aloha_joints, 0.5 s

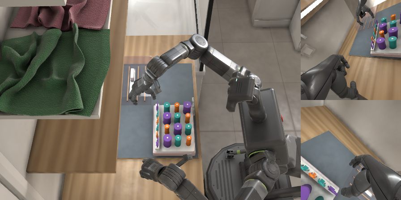R joints 137 27 -85 76 -88 92 -137, 617 -112 981, -18 -1 -98, 97 14 -18, 73, tips 15 2 125, 23 90 125, 6 90 125, -10 40 66, -21 39 59. L joints 136 53 -75 81 109 -91 -8, 565 273 1025, 0 0 -100, -71 71 0, 27, tips 16 -18 107, 16 -76 108, 6 -43 74, -10 -40 66, -21 -39 60. Torso joints 85. Base. Camera 533 781 2328, 3 -55 -83, -100 -2 -3
[2.377, 0.932, -1.311, 1.421, 1.904, -1.586, -0.144, 0.28, 0.016, -0.018, 0.107, 0.016, -0.076, 0.108, 0.006, -0.043, 0.074, -0.010, -0.040, 0.066, -0.021, -0.039, 0.060, 2.392, 0.475, -1.491, 1.335, -1.529, 1.604, -2.397, 0.77, 0.015, 0.002, 0.125, 0.023, 0.090, 0.125, 0.006, 0.090, 0.125, -0.010, 0.040, 0.066, -0.021, 0.039, 0.059, 0.085, 0.000, 0.000, 0.000]

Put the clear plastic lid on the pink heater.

[2.377, 0.932, -1.311, 1.421, 1.903, -1.586, -0.145, 0.29, 0.016, -0.017, 0.107, 0.016, -0.076, 0.108, 0.006, -0.044, 0.074, -0.010, -0.041, 0.065, -0.021, -0.039, 0.060, 2.382, 0.597, -1.497, 1.334, -1.598, 1.562, -2.480, 0.60, 0.015, 0.009, 0.124, 0.023, 0.081, 0.125, 0.006, 0.081, 0.125, -0.010, 0.040, 0.067, -0.022, 0.039, 0.059, 0.085, 0.000, 0.000, 0.000]
